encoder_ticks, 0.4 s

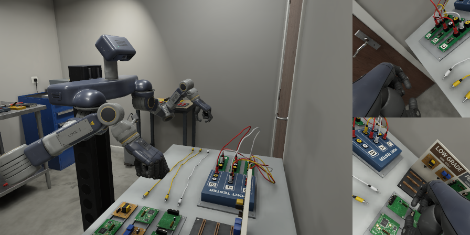R joints 92 81 -64 120 82 -83 20, 394 -341 139, 0 1 -100, 100 8 0, 10, tips 17 29 107, 18 64 108, 7 43 74, -10 41 66, -21 39 60. L joints 82 67 -51 120 72 -99 17, 396 333 140, 0 0 -100, -100 9 0, 10, tips 17 -29 106, 18 -65 108, 6 -43 74, -10 -40 66, -21 -39 60. Torso joints 496. Base. Camera 685 -916 508, -33 91 -26, 94 34 0
3095,2969,1324,3410,2985,1109,2273,10,17,29,107,18,64,108,7,43,74,-10,41,66,-21,39,60,2976,2808,1466,3415,2867,920,2240,10,17,-29,106,18,-65,108,6,-43,74,-10,-40,66,-21,-39,60,496,0,0,2048

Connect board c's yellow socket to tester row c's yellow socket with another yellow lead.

3088,2990,1313,3456,2948,1097,2322,10,18,29,107,18,65,108,7,43,74,-10,41,66,-22,39,59,2972,2833,1428,3455,2833,921,2292,9,17,-30,106,18,-64,108,6,-43,73,-10,-40,66,-21,-39,60,496,0,0,2048
